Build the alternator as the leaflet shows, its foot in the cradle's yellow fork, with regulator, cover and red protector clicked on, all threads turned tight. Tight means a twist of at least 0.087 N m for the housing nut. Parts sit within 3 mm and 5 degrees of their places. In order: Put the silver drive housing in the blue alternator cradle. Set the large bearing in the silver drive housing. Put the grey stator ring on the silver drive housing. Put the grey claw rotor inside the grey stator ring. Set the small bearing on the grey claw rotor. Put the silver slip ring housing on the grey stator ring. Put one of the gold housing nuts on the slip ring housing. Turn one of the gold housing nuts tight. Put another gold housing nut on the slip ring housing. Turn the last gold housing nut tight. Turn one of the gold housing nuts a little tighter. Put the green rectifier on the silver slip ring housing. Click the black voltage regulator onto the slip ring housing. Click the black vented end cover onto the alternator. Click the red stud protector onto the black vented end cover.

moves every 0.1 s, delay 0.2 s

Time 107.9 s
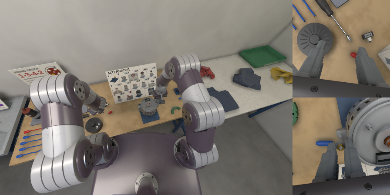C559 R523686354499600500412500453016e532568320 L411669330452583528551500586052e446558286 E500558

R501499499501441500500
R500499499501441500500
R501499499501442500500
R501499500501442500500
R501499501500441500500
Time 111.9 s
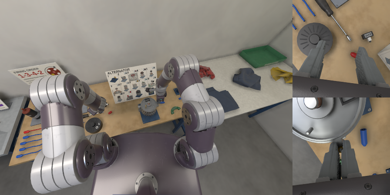C559 R523688354500600500505500600009e531570320 L411669330452583528551500586052e446558286 E500558

R499499499500555500500
R499499499500534500500
R499499499500513501500
hold
hold
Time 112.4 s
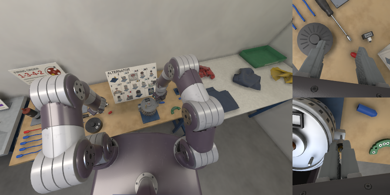C559 R523688354500600500584500555009e531570321 L411669330452583528551500586052e446558286 E500558

R499499499500499500510
R499499499500499500507
hold
hold
R500499499500495500500
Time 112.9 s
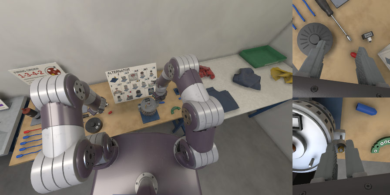C559 R523688354500600500585500553016e531570321 L411669330452583528551500586052e446558286 E500558

R500496499500475500500
R500493498500454500500
R499494497500443500500
R499496497500440501500
R500499498500440501500
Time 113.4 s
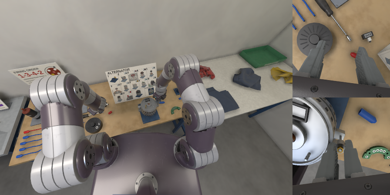C559 R523687354500600500562500578016e531569320 L411669330452583528551500586052e446558285 E500558

R501500500501441500500
R501500500501441500500
R500499499500441500500
R500499499500441500500
R501499499500441500500
